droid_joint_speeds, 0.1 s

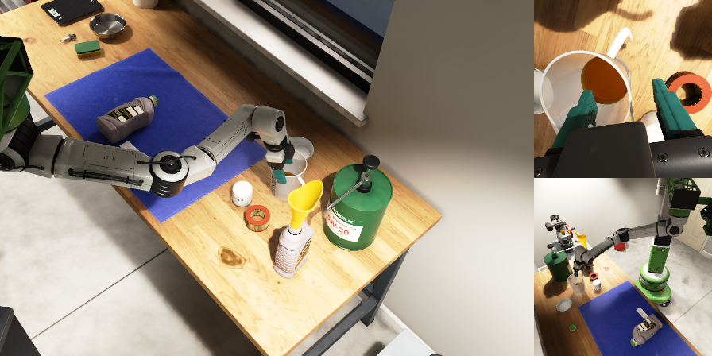R joints 92 74 -86 62 60 -78 75, 591 -673 166, 1 -28 -96, -97 22 -8, 66. Torso joints 553. Camera -526 -581 1496, 63 -2 -78, 5 -100 7

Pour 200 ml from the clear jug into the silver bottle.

[-0.11, -0.12, -0.01, -0.28, -0.05, 0.17, -0.11, 0.39, 0.000]
